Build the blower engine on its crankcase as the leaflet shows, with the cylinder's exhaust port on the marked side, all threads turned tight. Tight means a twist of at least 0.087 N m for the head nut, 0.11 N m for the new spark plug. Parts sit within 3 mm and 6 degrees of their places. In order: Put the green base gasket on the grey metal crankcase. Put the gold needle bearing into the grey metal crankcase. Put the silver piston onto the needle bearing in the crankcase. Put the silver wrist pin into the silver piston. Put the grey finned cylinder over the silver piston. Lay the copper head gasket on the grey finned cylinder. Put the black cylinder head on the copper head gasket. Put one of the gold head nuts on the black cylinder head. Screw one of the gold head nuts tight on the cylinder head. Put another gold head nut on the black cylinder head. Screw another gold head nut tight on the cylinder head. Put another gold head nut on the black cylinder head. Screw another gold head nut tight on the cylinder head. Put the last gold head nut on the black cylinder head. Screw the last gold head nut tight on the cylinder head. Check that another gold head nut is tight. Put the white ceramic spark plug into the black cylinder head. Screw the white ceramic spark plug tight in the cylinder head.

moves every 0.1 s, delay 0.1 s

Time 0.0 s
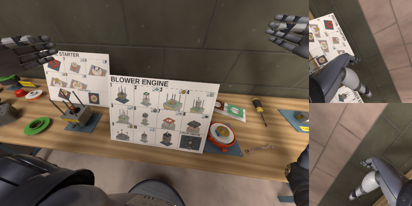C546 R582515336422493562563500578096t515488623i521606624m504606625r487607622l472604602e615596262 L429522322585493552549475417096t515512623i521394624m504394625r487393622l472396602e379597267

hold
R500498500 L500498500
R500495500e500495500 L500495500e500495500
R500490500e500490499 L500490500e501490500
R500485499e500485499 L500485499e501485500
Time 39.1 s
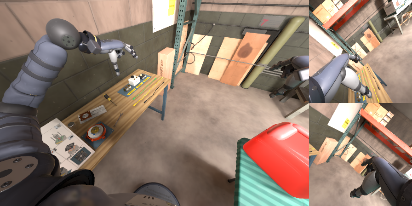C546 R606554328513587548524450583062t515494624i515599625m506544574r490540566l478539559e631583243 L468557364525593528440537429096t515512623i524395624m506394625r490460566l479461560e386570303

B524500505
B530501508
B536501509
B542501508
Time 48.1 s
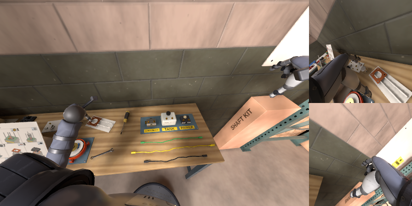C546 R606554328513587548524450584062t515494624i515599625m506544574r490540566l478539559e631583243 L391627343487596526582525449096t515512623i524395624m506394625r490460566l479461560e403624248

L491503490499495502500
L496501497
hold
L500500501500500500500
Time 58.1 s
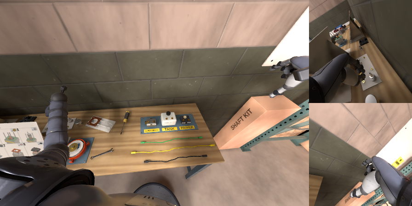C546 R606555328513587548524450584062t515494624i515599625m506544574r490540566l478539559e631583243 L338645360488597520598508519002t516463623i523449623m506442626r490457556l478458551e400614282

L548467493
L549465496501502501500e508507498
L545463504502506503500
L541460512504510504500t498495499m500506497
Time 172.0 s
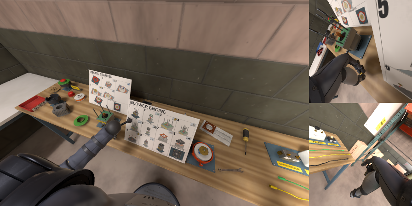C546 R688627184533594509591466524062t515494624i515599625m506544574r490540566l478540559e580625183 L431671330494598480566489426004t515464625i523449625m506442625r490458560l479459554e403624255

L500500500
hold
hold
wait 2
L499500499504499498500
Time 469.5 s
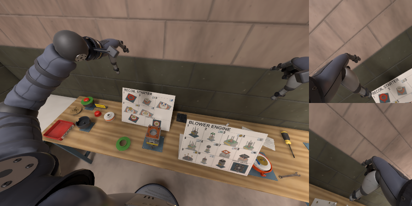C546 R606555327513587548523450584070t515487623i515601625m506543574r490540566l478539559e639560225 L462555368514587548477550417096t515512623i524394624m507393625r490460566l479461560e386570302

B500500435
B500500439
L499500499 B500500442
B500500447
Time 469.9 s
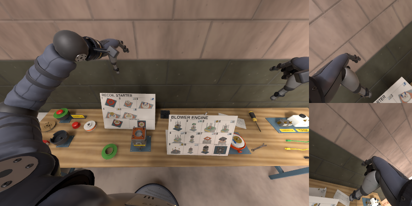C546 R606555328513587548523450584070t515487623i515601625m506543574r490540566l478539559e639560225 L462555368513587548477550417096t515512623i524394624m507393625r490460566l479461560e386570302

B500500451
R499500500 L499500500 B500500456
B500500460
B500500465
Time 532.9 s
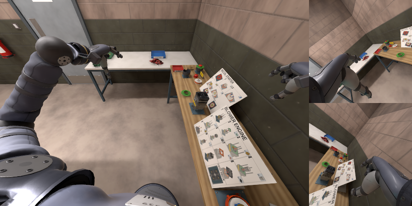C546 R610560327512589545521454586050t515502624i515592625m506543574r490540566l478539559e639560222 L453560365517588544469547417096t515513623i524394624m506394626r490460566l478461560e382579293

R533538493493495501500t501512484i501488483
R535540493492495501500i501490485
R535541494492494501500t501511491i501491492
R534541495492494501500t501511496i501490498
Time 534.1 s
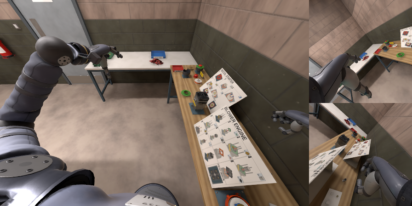C546 R651615319502599515501485599014t516526606i517566608m506544574r490540566l479539559e638561209 L453560365517588544469547417096t515513623i524394624m506394626r490460566l478461560e382579293

R516539496495497500500t501502499i501495499m500500498r500500498l500501499
R514540496495497500500t500499500i500499500m500501500r500500499l500501500
R513541497496497500500t500502500i500498500m500500499r500500499l500500499e499513515
R513540497496497500500t500501501i499502501m500500502r500500501l500500501e498514516
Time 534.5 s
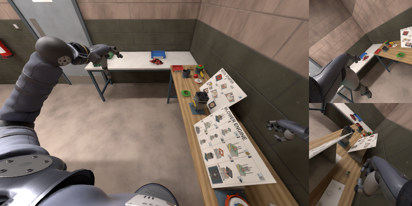C546 R658633317500600507495493600012t517527606i518564607m506544573r490540565l479540559e638568215 L453560365517588544469547417096t515513623i524394624m506394626r490460566l478461560e382579293

R512539497496498500500m500500501
R511539497496498500500i500502500
R510530498497498500500
R507521498498498500500
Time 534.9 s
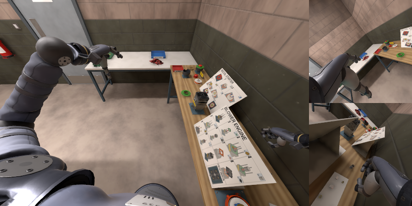C546 R663650315500600501492499600011t517529607i517565608m506544574r490540566l478539560e637576222 L453560365517588544469547417096t515513623i524394624m506394626r490460566l478461560e382579293

R503511498
hold
R500499500
hold
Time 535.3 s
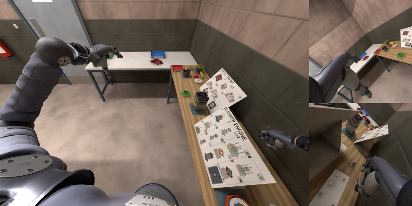C546 R664654315500600500490500600011t517529607i518566608m506544574r490540566l478539560e635579225 L453560365517588544469547417096t515513623i524394624m506394626r490460566l478461560e382579293

R500500500
R500504500e501503500 L500504500e500504500
R500511500e501510500 L500511500e500511500
R500517500e500517500 L500517500e500518501
R500522500e500522501 L500522500e500522499
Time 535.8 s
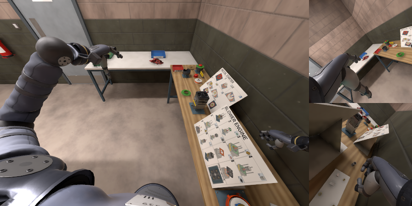C546 R665654315500600500490500600011t517529607i518566608m506544574r490540566l478539560e635579226 L453560365517588544469547417096t515513623i524394624m506394626r490460566l478461560e382579293

R500526500e499524501 L500526500e499523497
R500525500e499523501 L500525500e499523498
R500523500e500522500 L500522500e500522499
R500520500e500521500 L500520500e500521500
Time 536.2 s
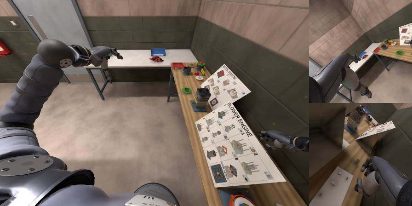C546 R665656315500600500490500600011t517529607i518566608m506544574r490540566l478539560e635580226 L453561365517588544469547417096t515513623i524394624m506394626r490460566l478461560e382580292

R500520499e500520500 L500521500e500520500
R500519500e500519499 L500519500e500520500
R500519500e500520500 L500519499e500520500
R500518500e500519500 L500519499e500519500
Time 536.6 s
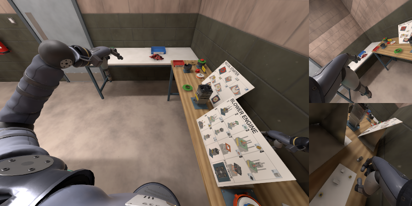C546 R665656315500600500490500600011t517529607i518566608m506544574r490540566l478539560e635580226 L453562365517588544469547417096t515513623i524394624m506394626r490460566l478461560e382580292

R500518500e501518499 L500517500e500518501
R500513500e502516498 L500513500e501517504
Re501509498 Le501510503
hold
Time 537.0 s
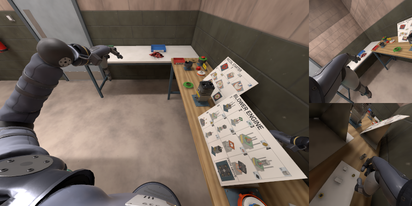C546 R665654315500600500490500600011t517529607i518566608m506544574r490540566l478539560e635579226 L453560365517588544469547417096t515513623i524394624m506394626r490460566l478461560e382579293

R500500500
hold
hold
R498509501500502500500
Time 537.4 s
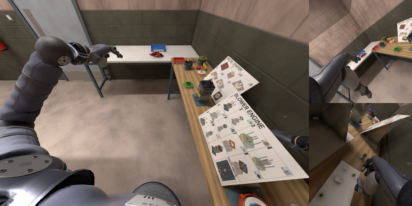C546 R665654315500600500490500600011t517529607i518566608m506544574r490540566l478539560e635579226 L453560365517588544469547417096t515513623i524394624m506394626r490460566l478461560e382579294

R497518503499505500500
R497520503499505500500
R497518502500503499500
R498516501500502499500
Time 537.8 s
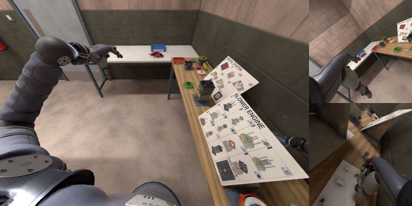C546 R664660316500600499496501600011t517529607i518566608m506544574r490540566l478539560e634582227 L453560365517588544469547417096t515513623i524394624m506394626r490460566l478461560e382579293

R499513500
R500507500
hold
hold
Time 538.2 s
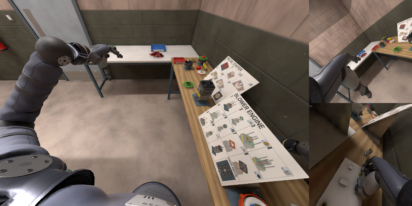C546 R663665316500600499497501600011t517529607i518566607m506544574r490540566l478539560e633585228 L453560365517588544469547417096t515513623i524394624m506394626r490460566l478461560e382579293

Rt500504500i500496501
Rt500505500
Ri500495501
Ri500495500
Ri500495500
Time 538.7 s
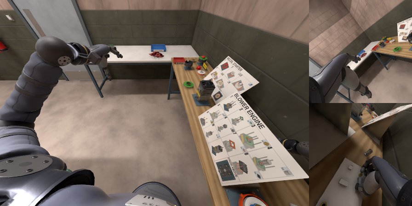C546 R663665316500600500497501600005t517533607i518562608m506544574r490540566l478539560e633584228 L453560365517588544469547417096t515513623i524394624m506394626r490460566l478461560e382579293

R500500499t500501500i500495500
Rt500502500i500495500
Rt501503500i501495500
Rt500500499i500498499
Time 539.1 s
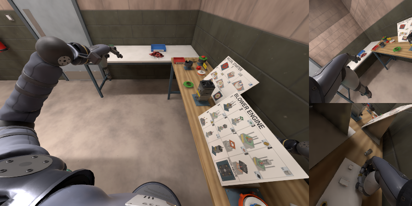C546 R663665316500600499497501600001t517534607i518557608m506544574r490540566l478539560e633584228 L453560365517588544469547417096t515513623i524394624m506394626r490460566l478461560e382579293

R500500500t501503497i501497497m500500497r500500497l501500498
Ri501496497
Rt501506498i501495498m500500497r500500497l501500497
Rt500505498m500500497r500500497l501500497
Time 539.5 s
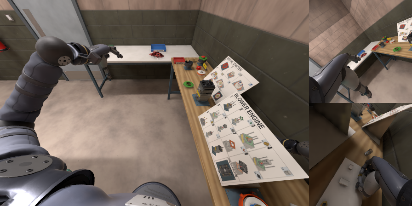C546 R663665316500600499497501600000t518534606i519556607m506544572r490540564l479539558e633584228 L453560365517588544469547417096t515513623i524394624m506394626r490460566l478461560e382579293

Rm500500497r500500497
Rm500500497r500500497l500500498
Rm500500497r500500497l500500498
hold
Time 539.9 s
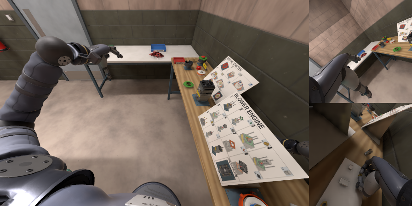C546 R663665316500600499497501600000t517535606i519556608m506544568r490540560l479540555e633584228 L453560365517588544469547417096t515513623i524394624m506394626r490460566l478461560e382579293

Rt501504498i501495497m500500497r500501497l500501498
hold
R500499500m500500497l500501498
R500494500e500495500 L500495500e500495500
R501487500m500501498r499501499l500501499e500487500 L500487500e500487500
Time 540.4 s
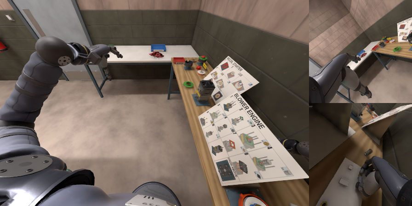C546 R663665316500600499497501600000t518535606i519555608m506544565r490541557l479541552e633584228 L453560365517588544469547417096t515513623i524394624m506394626r490460566l478461560e382579293

R501480500e500481499 L500480500e500481501
R500477499e501479498 L499477500e501479502
R499478499r500502499e501479499 L499478500e501480501
R500484500e499482501 L500484500e499482498
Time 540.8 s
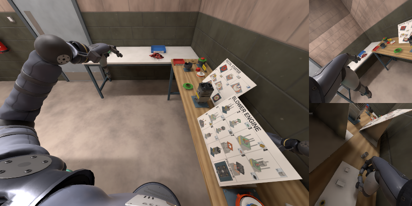C546 R663663316500600499497501600000t518535606i519555608m506545563r490542557l478542551e634584228 L453558365517588544469547417096t515513623i524394624m506394626r490460566l478461560e382579294

R500492501e498490502 L500492500e499489497
L500498500
hold
hold
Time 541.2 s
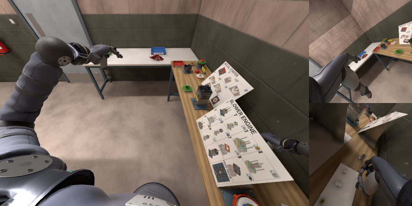C546 R663665316500600499497501600001t518535606i519555608m506545563r490543556l478542551e633585228 L453560365517588544469547417096t515513623i524394624m506394626r490460566l478461560e382580293

hold
R500488499
R499477499
R499469500501501500500
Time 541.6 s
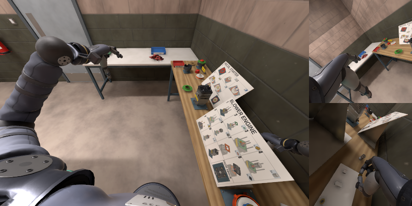C546 R663663316500600499497501600001t518535606i519555608m506545563r490543556l478542551e634583227 L453560365517588544469547417096t515513623i524394624m506394626r490460566l478461560e382579293

R498464500502502500500
R497456501503503499500
R496451501504504499500
R495448501504504499500
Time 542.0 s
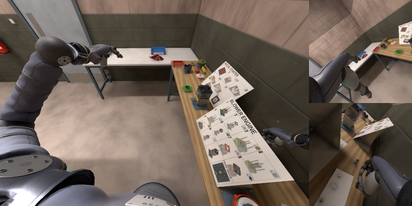C546 R662647316501600502500498600001t518535606i519555608m506545563r490543556l478542551e637575221 L453560365517588544469547417096t515513623i524394624m506394626r490460566l478461560e382579293

R494447501504504499500
R494448501504504499500
R494449502505505499500
R491452503505505499500
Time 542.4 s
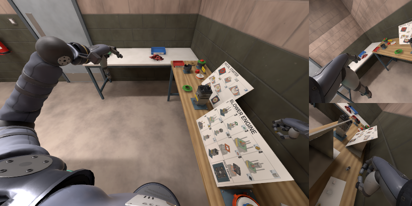C546 R660624317504600509506491599000t518535606i519555608m506545563r490543556l478542551e638565213 L453560365517588544469547417096t515513623i524394624m506394626r490460566l478461560e382579294

R486456505505505499500
R480463507505505499500
R475467508506505498500
R468474511506506498500
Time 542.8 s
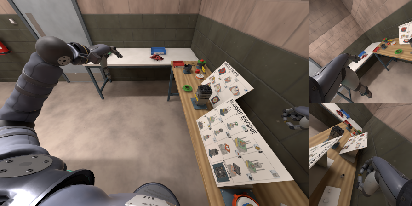C546 R654604319507598516514483598000t518535606i519555608m506545563r490543556l478542551e638560209 L453560365517588544469547417096t515513623i524394624m506394626r490460566l478461560e382579294

R463478513506507498500
R458484515507507498500
R454488516507507498500e502507515
R454491516507507499500
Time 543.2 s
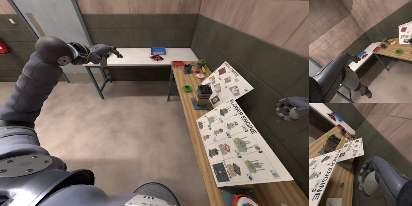C546 R638594325512596525522473594000t518535606i519555608m506545563r490543556l478542551e638561211 L453560365517588544469547417096t515513623i524394624m506394626r490460566l478461560e382579294

R458492516507506499500
R467494512505505499500
R477496508503504499500
R489498504
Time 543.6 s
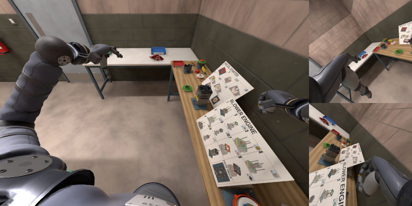C546 R621591331517593532530464588000t518535606i519555608m506545563r490543556l478542551e639565221 L453560365517588544469547417096t515513623i524394624m506394626r490460566l478461560e382579293

R497500501
hold
hold
B500500501
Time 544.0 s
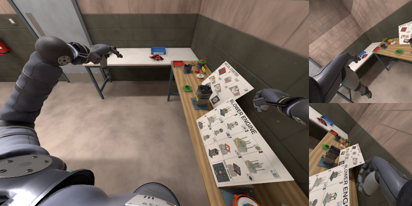C546 R617590333518593533532463587000t518535606i519555608m506545563r490543556l478542551e638567224 L453560365517588544469547417096t515513623i524394624m506394626r490460566l478461560e382579294

B500500507
Rt501504499i501495496l500500499 B500500519
R499499500 B500500533
R498499501 L498500500 B500500546
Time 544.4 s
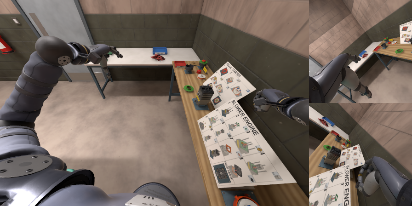C546 R617590333517593533532463587001t518535606i519555608m506545563r490543556l478542551e638567224 L453560365516588544469547417096t515513623i524394624m506394626r490460566l478461560e382579294

L497500500 B500500556
R498500501 B500500564
L498500499 B500500570
R499500500 B500500573
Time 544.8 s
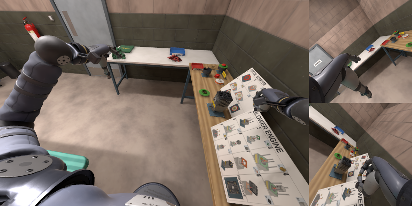C546 R617590333517593533531463587001t518534606i519555607m506545563r490543556l478542551e638567224 L452560365517588544469547417096t515513623i524394624m506394626r490460566l478461560e382579293

B500500574
B500500572
B500500567
B500500560
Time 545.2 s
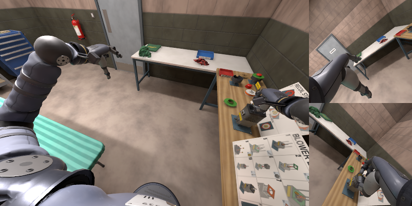C546 R617590333518593533532463587001t518534606i519555607m506545563r490543556l478542551e638567224 L452560365517588544469547417096t515513623i524394624m506394626r490460566l478461560e382579293

R501499499 B500500552
R501500499501500500500 B500500541
R502500499 L502500500 B500500528
B500500515
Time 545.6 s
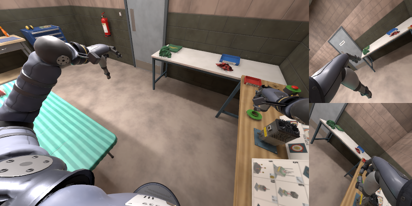C546 R617590333518593533531462587001t518534606i519555607m506545563r490543556l478542551e638567224 L452560365517588544469547417096t515513623i524394624m506394626r490460566l478461560e382579293

R502500498 L503500500 B503500504
B510500499
L501500501 B521500499
B533500500
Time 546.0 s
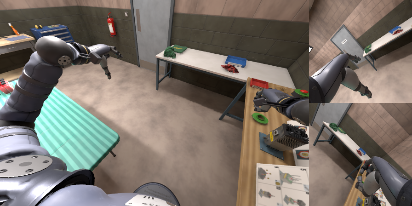C546 R618590333518592534532462587001t518534606i519555607m506545563r490543556l478542551e639567225 L453559365517588544469547417096t515513623i524394624m506394626r490460566l478461560e382580295

B543500500
B551500500
B558500501
B562500501
